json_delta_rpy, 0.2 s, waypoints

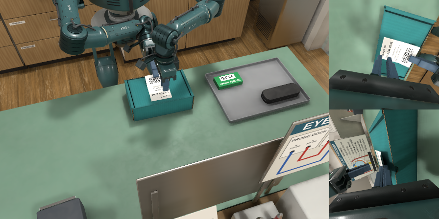R 448 5 93, 91 -8 -40, -40 3 -91, 0. L 542 9 131, 3 -1 -100, -100 6 -3, 14. Base. Camera 1222 -232 926, -58 20 -79, 33 94 0

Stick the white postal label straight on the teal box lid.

{"right": {"position": {"x": -0.5, "y": 0.4, "z": -2.3}, "rotation": {"roll": 0.4, "pitch": 3.8, "yaw": 0.0}}, "left": {"position": {"x": -1.3, "y": -10.7, "z": -23.0}, "rotation": {"roll": 0.0, "pitch": 0.0, "yaw": 0.1}}}
